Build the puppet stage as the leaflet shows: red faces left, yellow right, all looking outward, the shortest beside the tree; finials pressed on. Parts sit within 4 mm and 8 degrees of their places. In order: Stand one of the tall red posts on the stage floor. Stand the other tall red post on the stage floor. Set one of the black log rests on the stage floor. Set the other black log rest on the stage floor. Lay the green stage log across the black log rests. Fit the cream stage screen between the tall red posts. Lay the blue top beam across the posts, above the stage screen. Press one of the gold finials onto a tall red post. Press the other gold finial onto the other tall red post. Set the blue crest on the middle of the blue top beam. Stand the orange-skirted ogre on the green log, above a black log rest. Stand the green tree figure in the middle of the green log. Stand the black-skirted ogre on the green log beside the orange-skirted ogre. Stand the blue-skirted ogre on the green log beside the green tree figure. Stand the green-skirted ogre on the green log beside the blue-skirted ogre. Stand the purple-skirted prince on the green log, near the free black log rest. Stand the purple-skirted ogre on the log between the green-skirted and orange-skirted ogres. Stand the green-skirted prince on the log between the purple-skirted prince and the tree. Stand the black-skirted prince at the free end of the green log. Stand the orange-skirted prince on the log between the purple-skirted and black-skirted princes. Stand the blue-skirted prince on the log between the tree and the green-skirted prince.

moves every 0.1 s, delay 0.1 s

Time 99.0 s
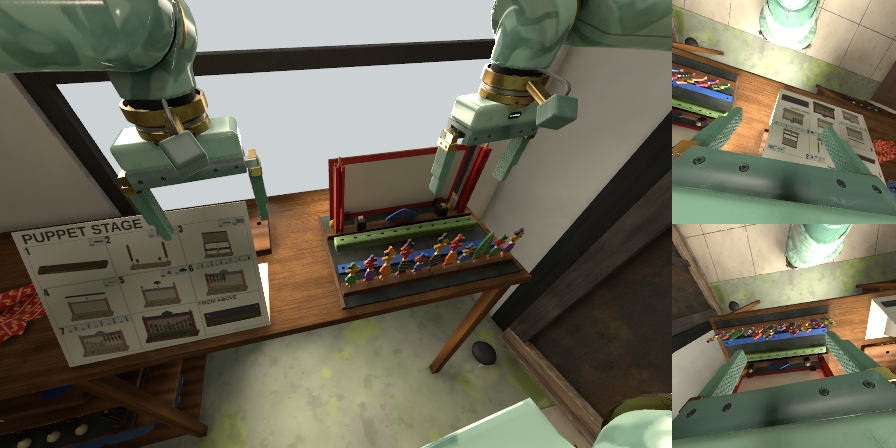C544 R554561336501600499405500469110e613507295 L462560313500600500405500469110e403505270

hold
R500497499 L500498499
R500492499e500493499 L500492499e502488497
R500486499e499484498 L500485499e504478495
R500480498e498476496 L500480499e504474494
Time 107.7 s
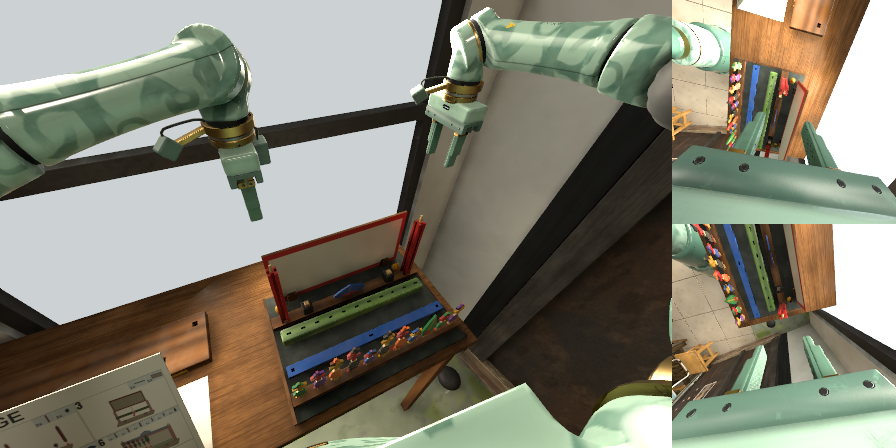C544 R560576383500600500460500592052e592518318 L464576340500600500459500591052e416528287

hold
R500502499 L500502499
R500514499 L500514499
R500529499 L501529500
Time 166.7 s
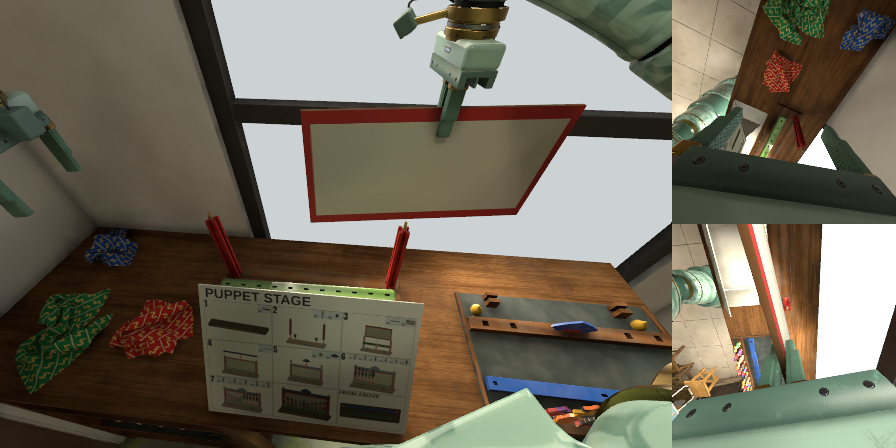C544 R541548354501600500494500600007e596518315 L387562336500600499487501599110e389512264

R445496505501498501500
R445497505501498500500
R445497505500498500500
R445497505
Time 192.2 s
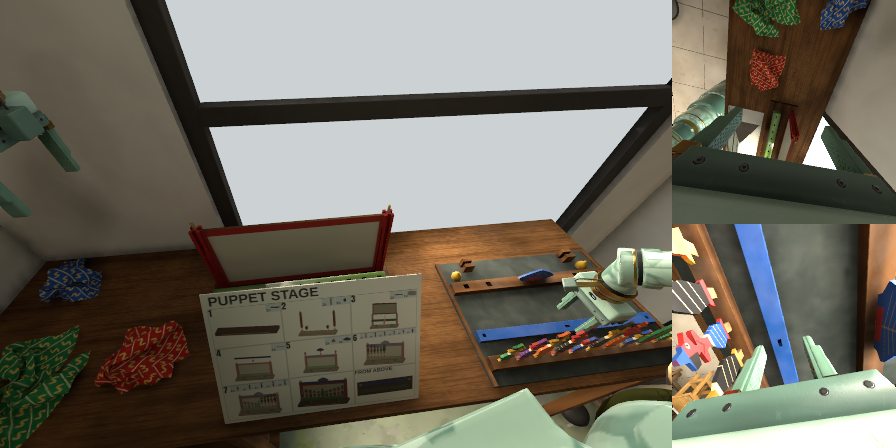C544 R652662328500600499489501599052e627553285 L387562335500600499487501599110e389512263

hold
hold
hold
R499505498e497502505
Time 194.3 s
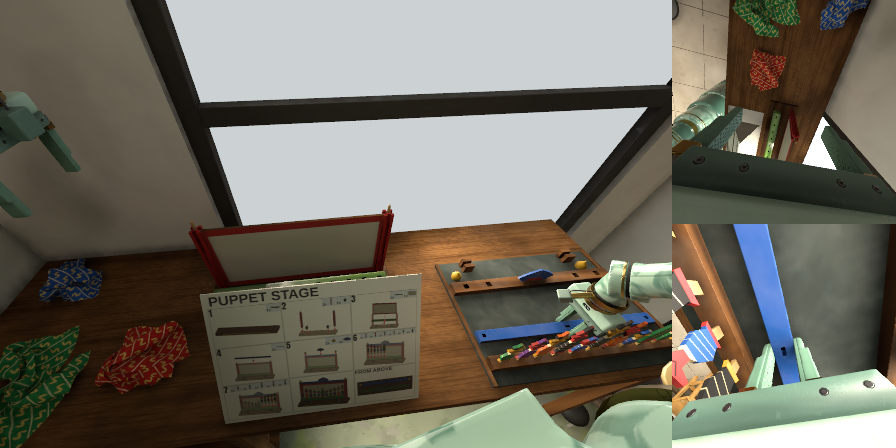C544 R653669326499600499489501599028e623561289 L387562335500600499487501599110e389512264

R500468500 L501492510e509505510
R501456499500500500500 L501490511501500499500e510505513
R500448499 L501491510e510505511
R500445498 L501494505
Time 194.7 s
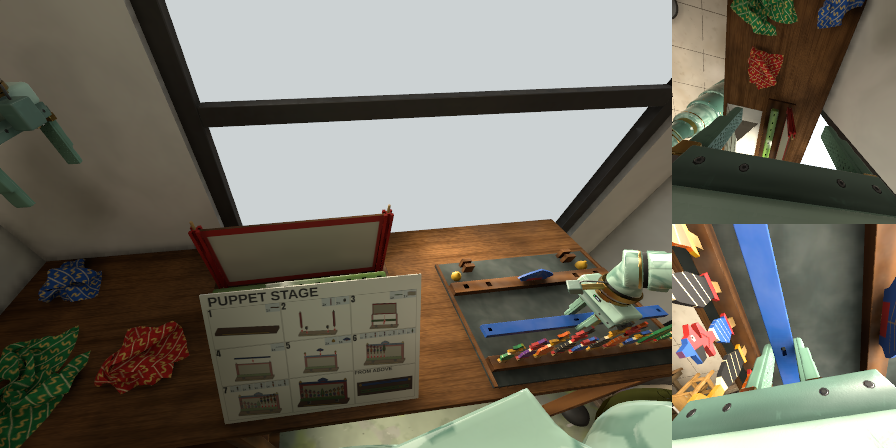C544 R653657326500600499489501599028e628550283 L387559339500600500487500599110e392514267

R500445499 L500498501
R497445500
R492447501
R483450503
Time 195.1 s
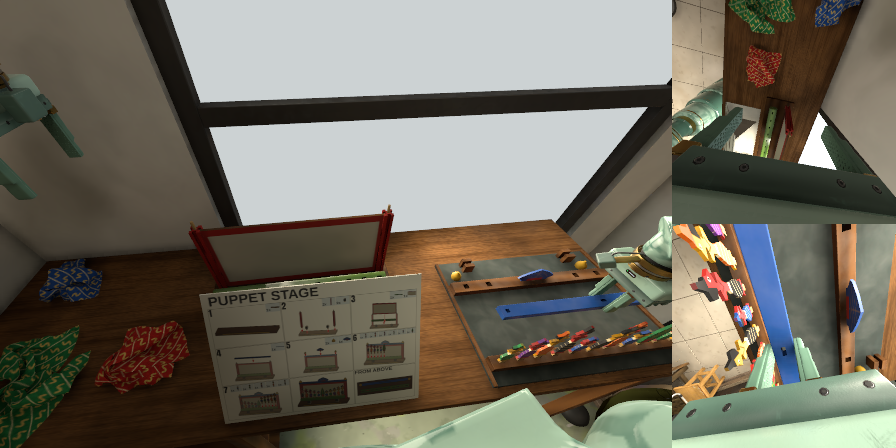C544 R652633327500600499489501599028e634539269 L388558341501600500487500599110e394514269

R473454505499500501500
R465460507
R458466509
R454472510e500501501
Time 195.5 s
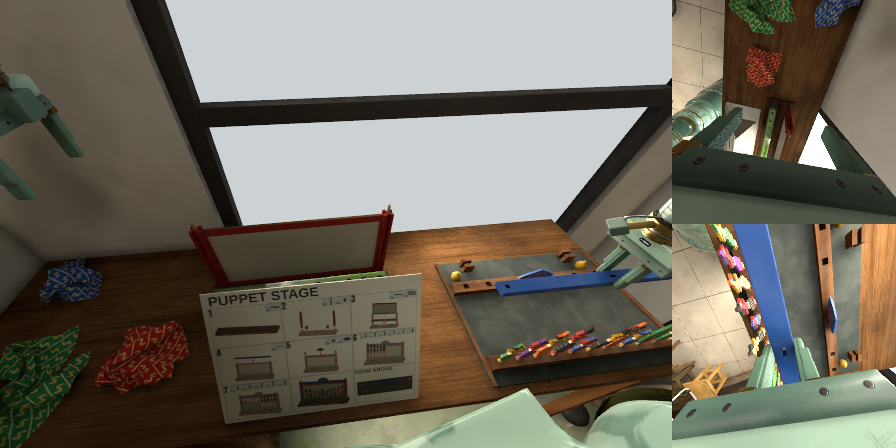C544 R642613329500600499489501599028e635533262 L388558341500600500487500599110e394514269

R451477510
R450480511500499501500
R449484511
R448487511
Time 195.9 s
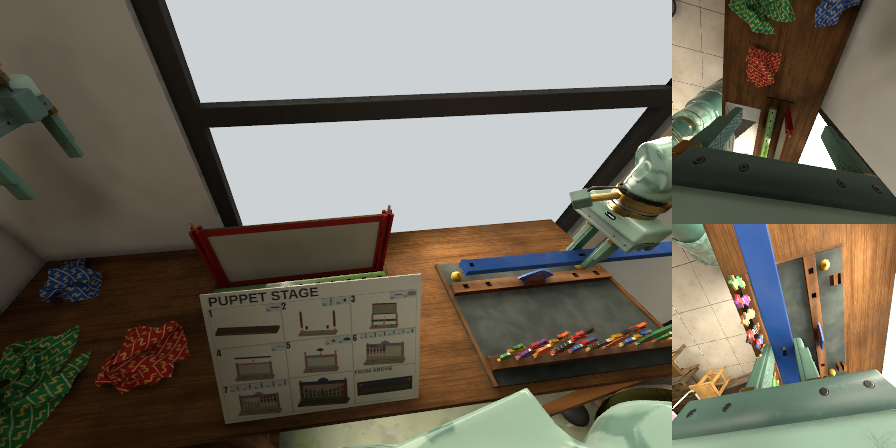C544 R621602334500600499489501599028e635534265 L388558341500600500487500599110e394515269

R448489510
R448490510
R447492511
R447494511
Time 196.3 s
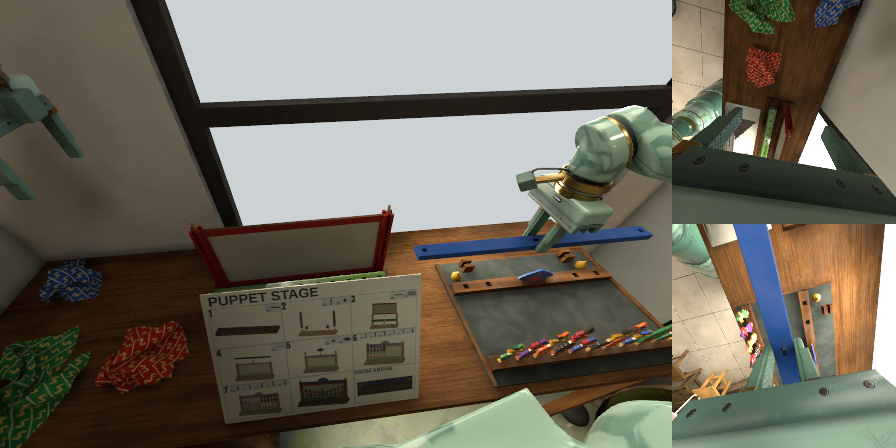C544 R598597339500600499488501599028e632538276 L388558341500600500487500599110e394515269

R447495511500499501500
R447495511
R448495511
R448496510
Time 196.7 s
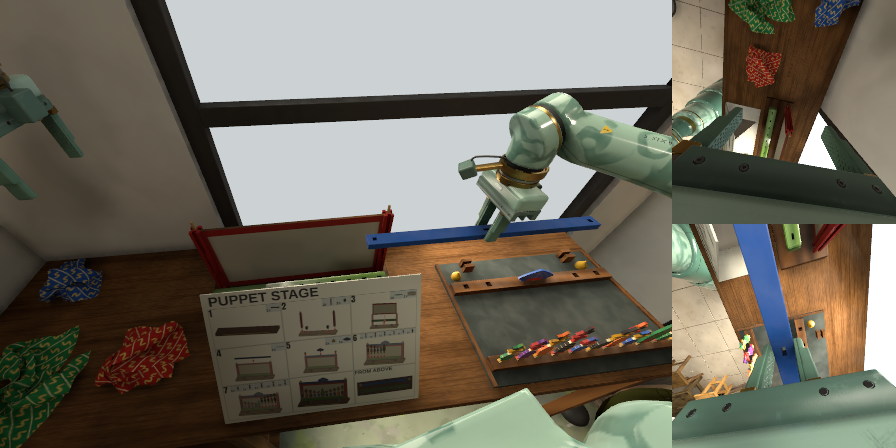C544 R574595344500600499488501599028e624544292 L388558341500600500487500599110e394514269

R447497510e467507537
R447497511500499500500e465504535
R447496511
R448496510
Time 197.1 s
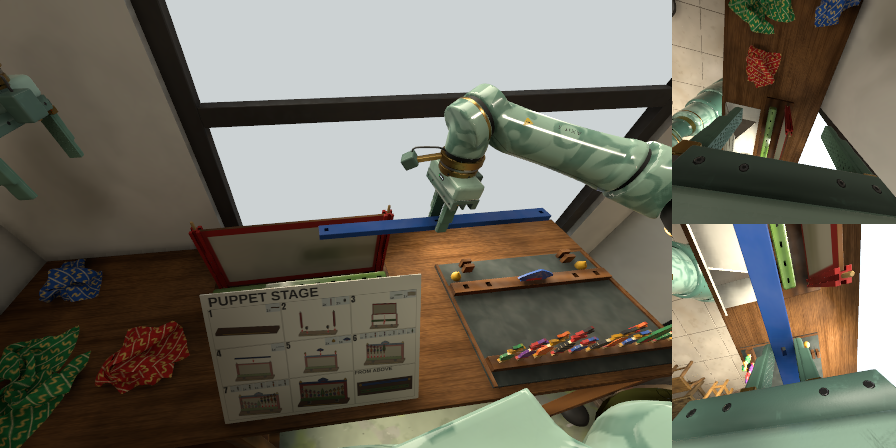C544 R551594349500600499488501599028e609548309 L388558341500600500487500599110e394515269

R448496510
R448496510
R448496510
R448496511
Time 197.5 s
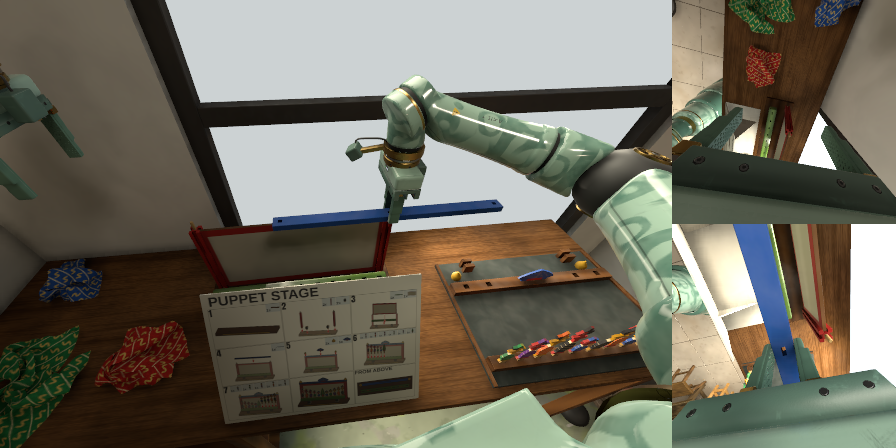C544 R527592354500600499487501599028e590548321 L388558341500600500487500599110e394514269

R448497511
R448497511501499501500
R448496511e446498507
R448496510
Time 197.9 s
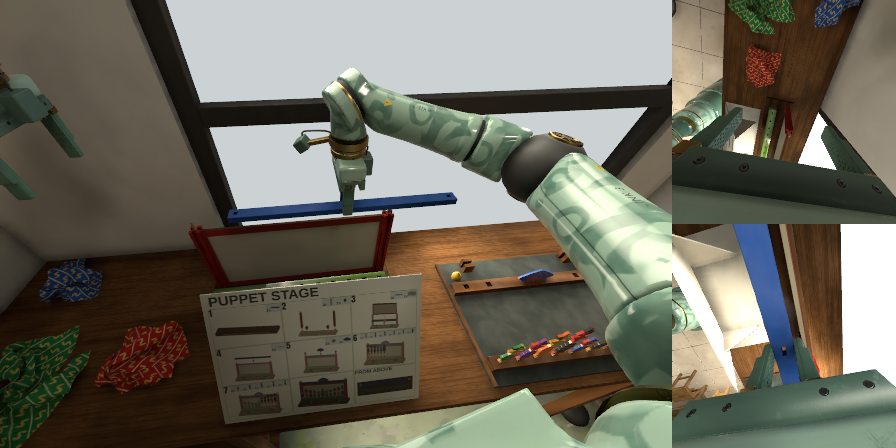C544 R504591359500600499487501599028e568546328 L388558341500600500487500599110e394514269

R449497510
R456497509
R466498507
R482498505
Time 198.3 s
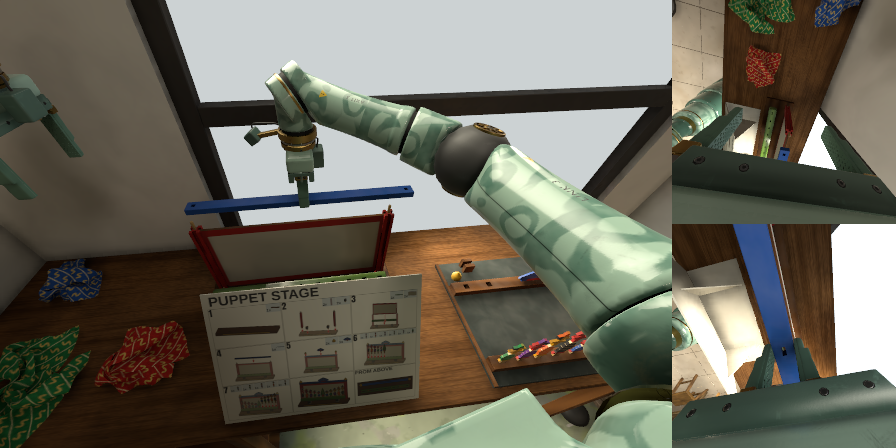C544 R480590364500600499487501599028e539543326 L388558341500600500487500599110e394514269

hold
hold
hold
hold
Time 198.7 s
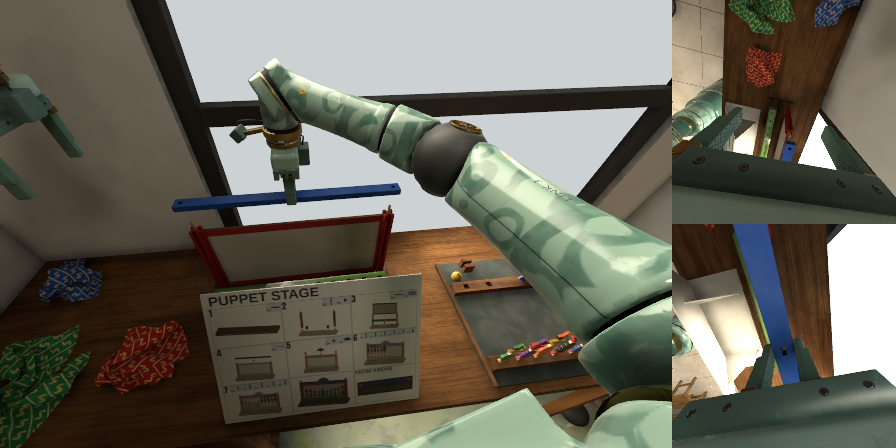C544 R477590365499600500487500599028e537543326 L388558341500600500487500599110e394514269

hold
R499510500501500499500
R499519500
R500519500501500500500
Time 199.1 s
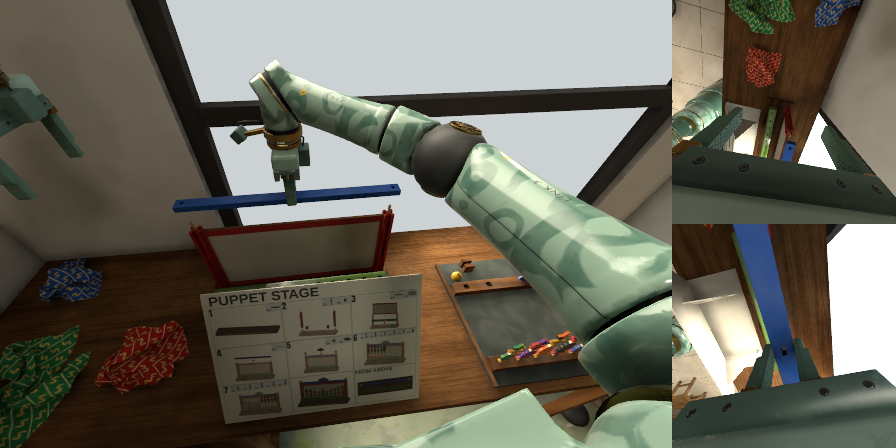C544 R477593365500600500487500599028e537545326 L388558341500600500487500599110e394514269

R500515500
R500508499
R500501499
hold
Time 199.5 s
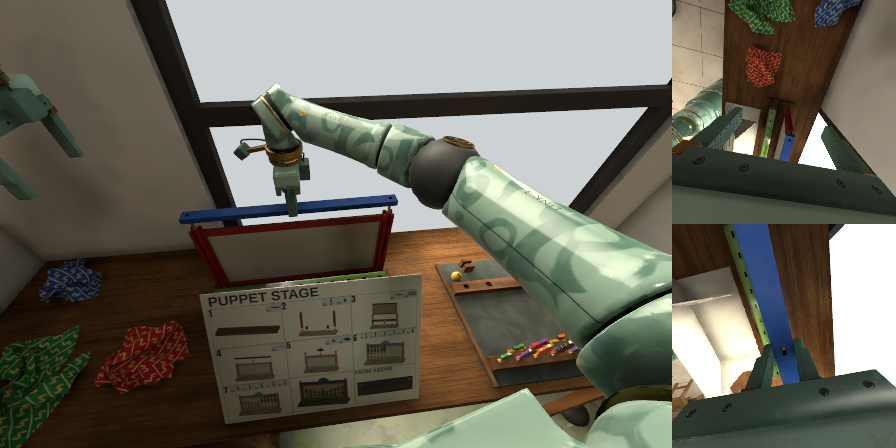C544 R476598365500600501487499599028e537548325 L388558341500600500487500599110e394514269

hold
hold
hold
R501499499
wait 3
R501501499501501500500
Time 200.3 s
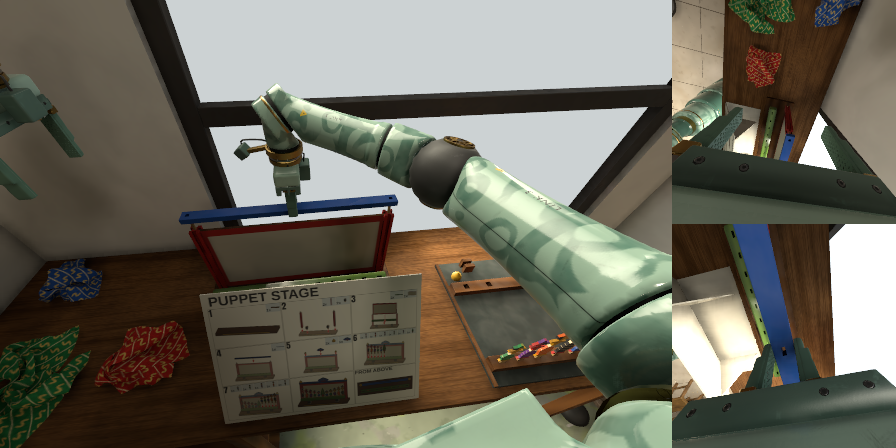C544 R477598365500600501487499599028e537548326 L388558341500600500487500599110e394514269

R501503499
R501504500
R501503500
R500503499
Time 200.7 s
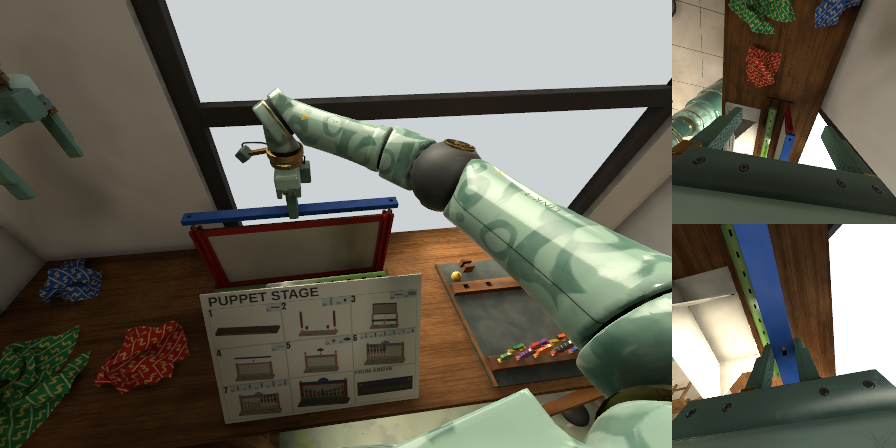C544 R477600365500600502487498599028e538549326 L388558341500600500487500599110e394514269

R500503500
R500502500
hold
hold
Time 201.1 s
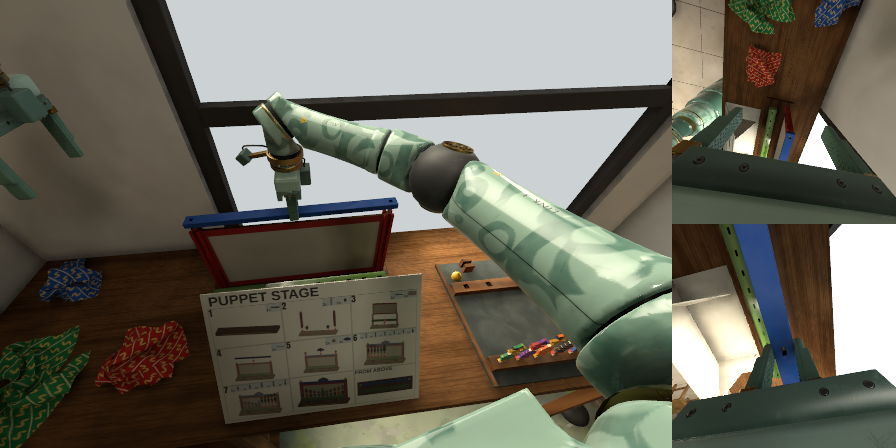C544 R477601365501600502487498599028e538549325 L388558341500600500487500599110e394514269

R500495499
R500491499
R501493499
R501497499500500499500
hold
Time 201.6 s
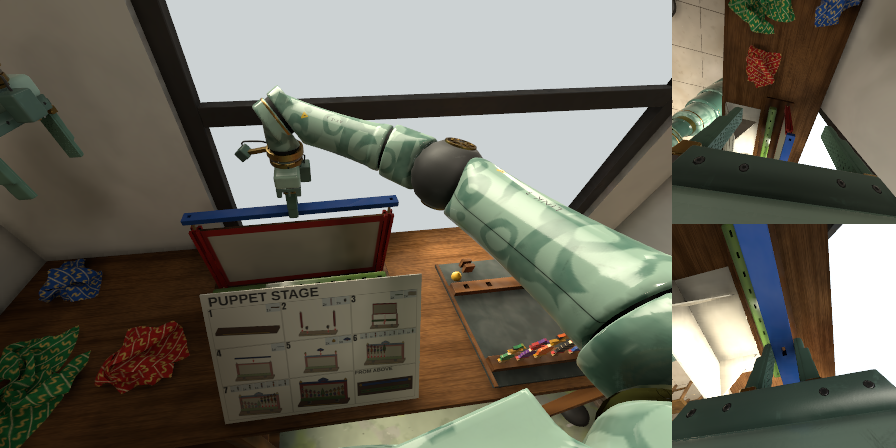C544 R477599365500600502487498599028e538548326 L388558341500600500487500599110e394514269

hold
hold
R500499498501500500500
R500500497501500501500
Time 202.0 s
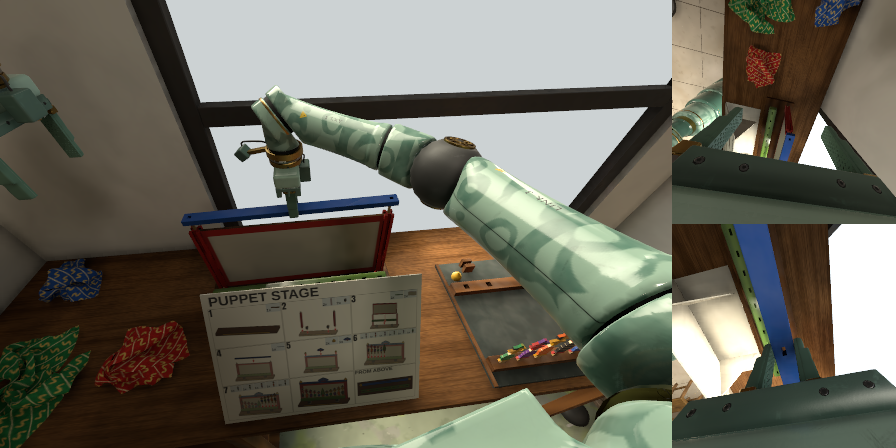C544 R477599365501600502487498599028e538548326 L388558341500600500487500599110e394514269

R500500496501500501500
R500500496501500501500
R500499496501500501500
R500500497501500501500
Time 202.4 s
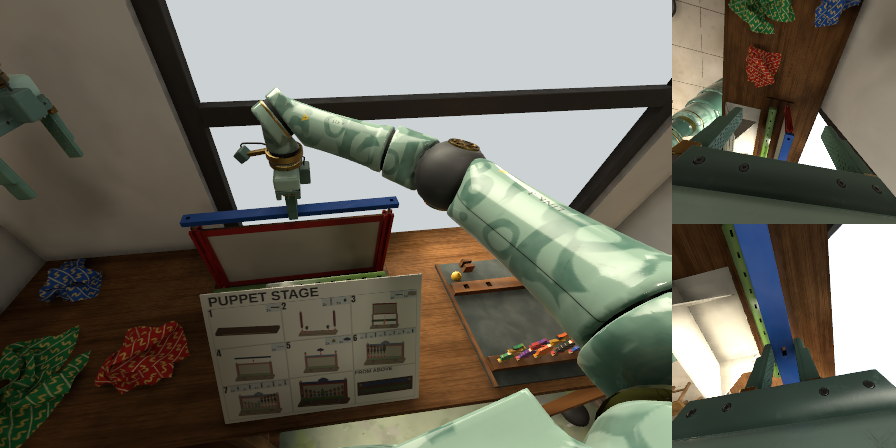C544 R477599363499600504487496599028e540549326 L388558341500600500487500599110e394514269

R500501498
R501503499
R501504500
R500504500
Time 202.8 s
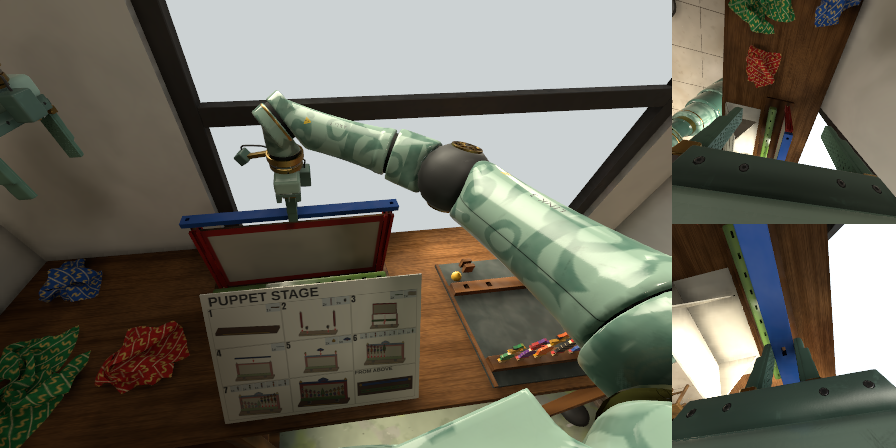C544 R477600363499600504488496599028e541550326 L388558341500600500487500599110e394514269

hold
R501499499
R501499500
hold
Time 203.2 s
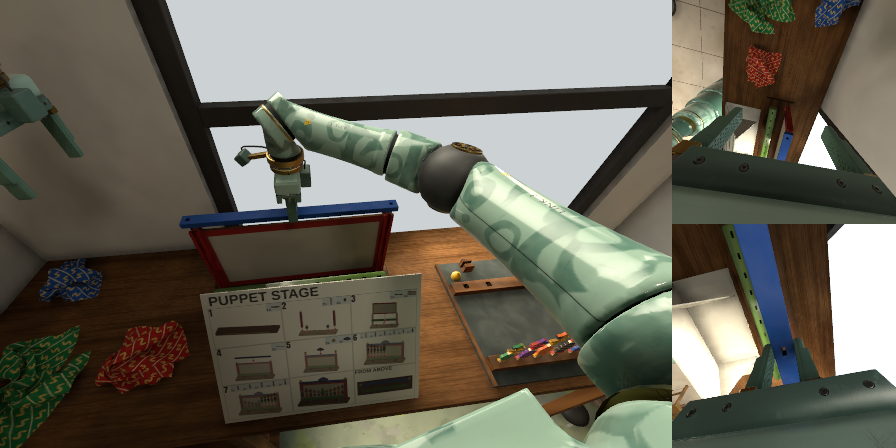C544 R477600363499600504488495599028e541550326 L388558341500600500487500599110e394514269

hold
hold
hold
R500497499
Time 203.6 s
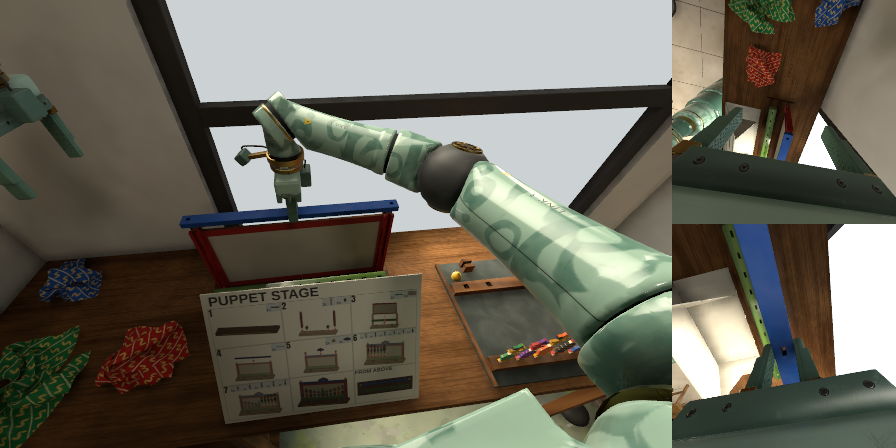C544 R477600363499600504488496599028e541550326 L388558341500600500487500599110e394514269

R500495499
R500495499
hold
hold
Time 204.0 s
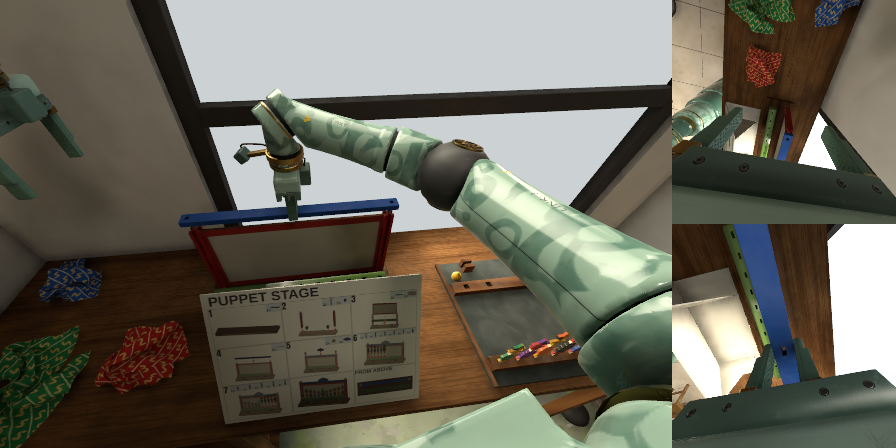C544 R477599363499600504488496599028e541549326 L388558341500600500487500599110e394514269

hold
R501499498
R501499496500499500500
R501500495
R501500494
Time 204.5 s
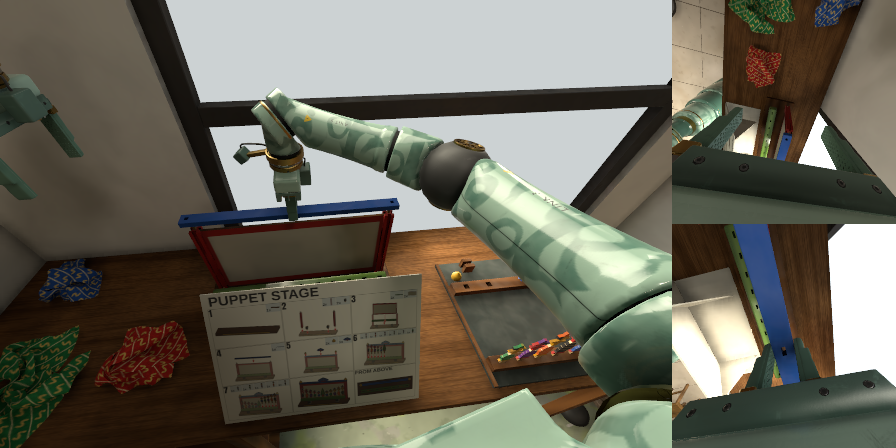C544 R477599362499600504487496599028e542549326 L388558341500600500487500599110e394514269

R501500494
R501500494499499501500
R500501495
R500502498
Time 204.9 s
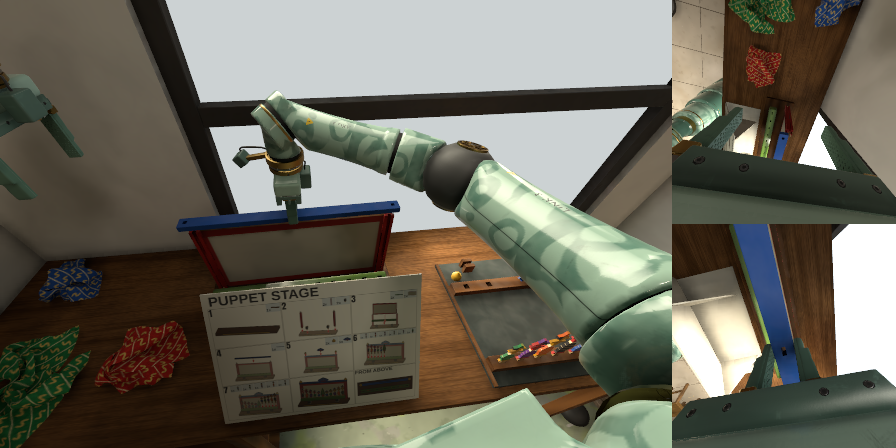C544 R477599359498600504486496599028e543550327 L388558341500600500487500599110e394514269

R500502499
hold
hold
hold
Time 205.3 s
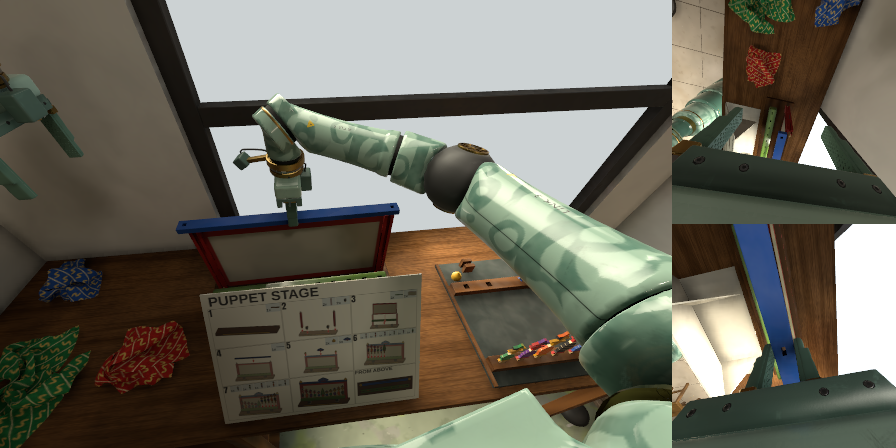C544 R477600359498600503486496599028e543550327 L388558341500600500487500599110e394514269

R500501500
R500503500
R500504499
R501505499
R501505500
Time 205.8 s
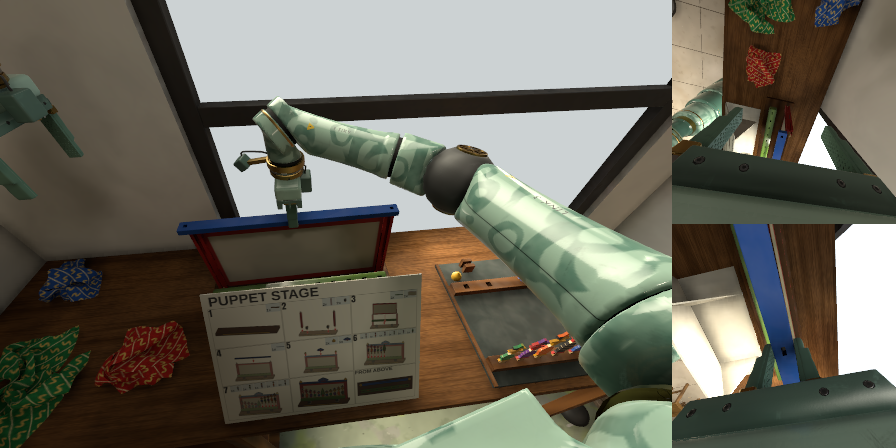C544 R477601359498600503486496599028e543551326 L388558341500600500487500599110e394514269

R500504500e500498500
R500504499e500496501
R501505500e501500500
R501504500e500503500
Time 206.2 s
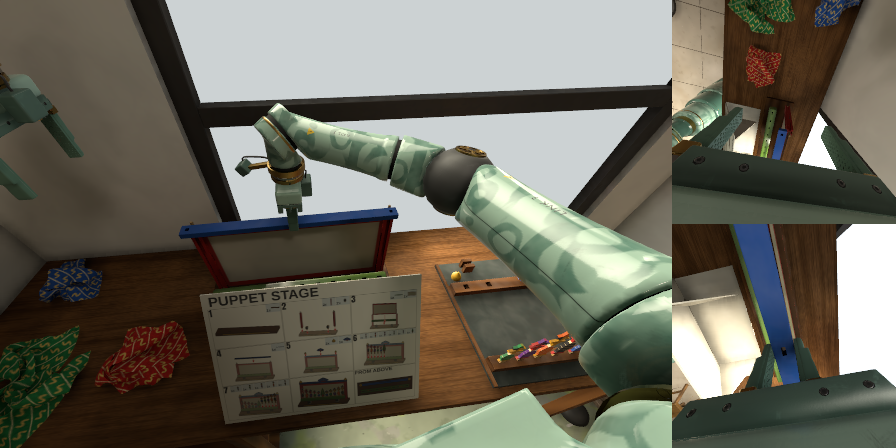C544 R477604359498600503486496599028e544551326 L388558341500600500487500599110e394514269

hold
hold
hold
R500494499
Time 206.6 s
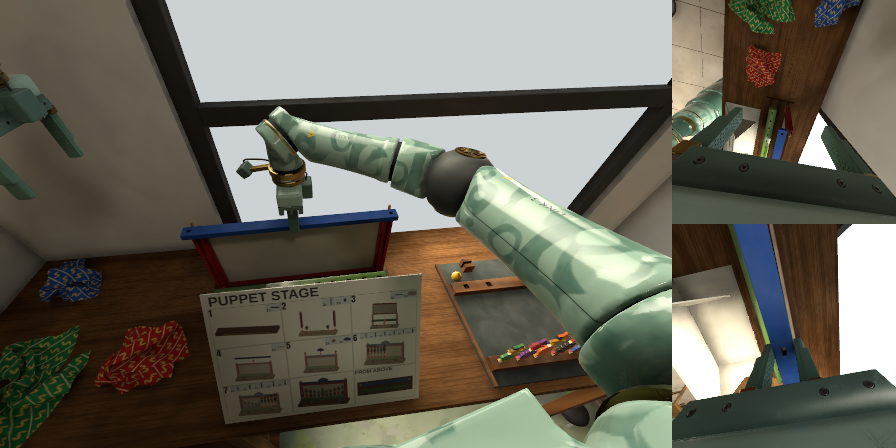C544 R477605359498600503486496599028e544552326 L388558341500600500487500599110e394514269

R500488498
R500484498
R500483499
R500487504
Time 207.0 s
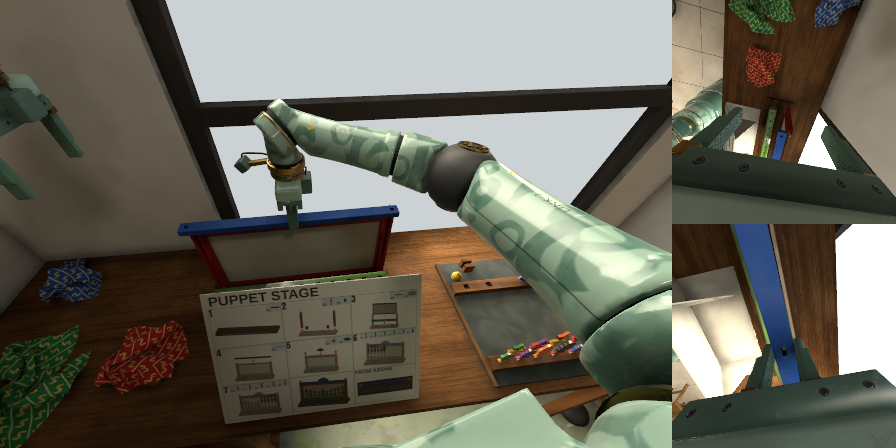C544 R477601359498600503486496599028e544549327 L388558341500600500487500599110e394514269

R499493510499501499500
R498498513
R499500512499501499500
R500502506
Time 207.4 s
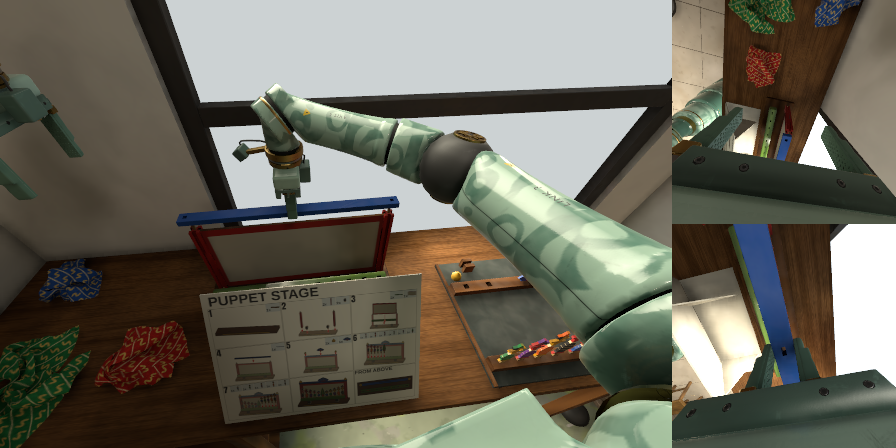C544 R477597363499600502487498599028e540546326 L388558341500600500487500599110e394514269

R500503501
hold
hold
hold
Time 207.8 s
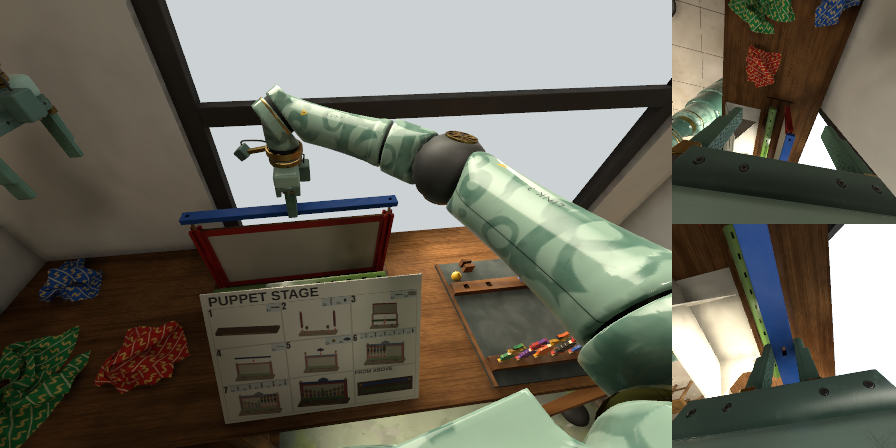C544 R476599365500600502487498599028e538546326 L388558341500600500487500599110e394514269

R501501500
R501502500500500501500
R501502500
hold
hold
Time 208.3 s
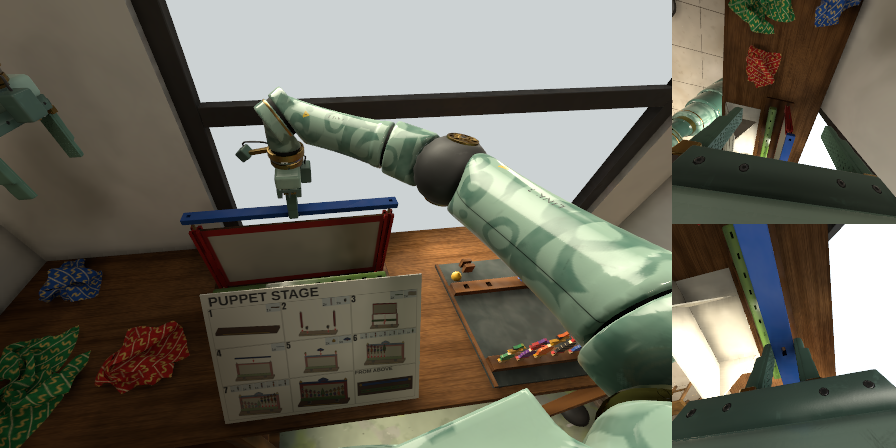C544 R477600365499600501487498599028e539547326 L388558341500600500487500599110e394514269

hold
hold
R500501499
R500503499
R500503499
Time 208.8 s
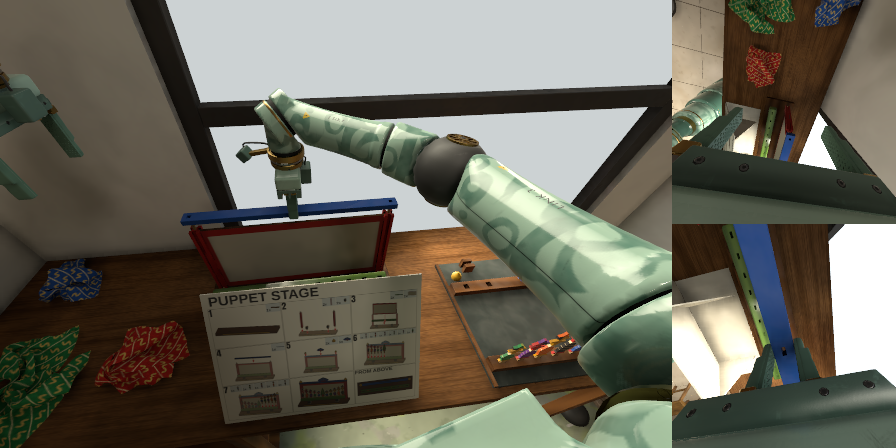C544 R477600365499600501487498599028e539547326 L388558341500600500487500599110e394514269

R500502500
hold
hold
hold
R501501499
